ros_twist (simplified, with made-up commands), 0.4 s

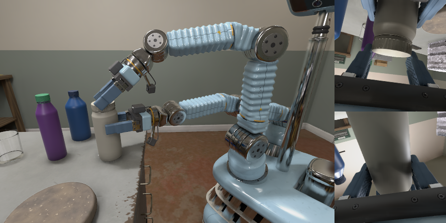R 276 643 111, 21 98 0, -98 21 0, 69. L 279 655 185, 20 74 -64, -96 27 0, 63. Camera -192 785 312, 74 -58 -34, -62 -79 0

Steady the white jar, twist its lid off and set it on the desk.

right_twist: {linear: {x: 0.000, y: 0.000, z: 0.000}, angular: {x: 0.00, y: 0.00, z: 0.00}}
right_gripper: {position: 0.061}
left_twist: {linear: {x: -0.002, y: 0.002, z: 0.000}, angular: {x: 0.01, y: 0.01, z: 0.74}}
left_gripper: {position: 0.054}
